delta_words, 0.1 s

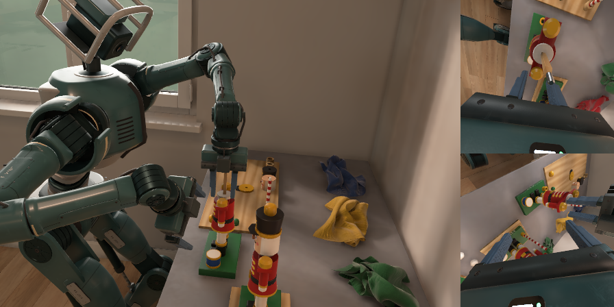R -55 523 789, 33 73 60, 18 -67 72, 110. L 9 535 938, 0 100 -1, 100 0 -7, 39. Base. Camera 1501, 2 41 91, 100 -5 0

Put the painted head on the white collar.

R right 0 L right 2 up 48 away 13 ccw 7 B500500500
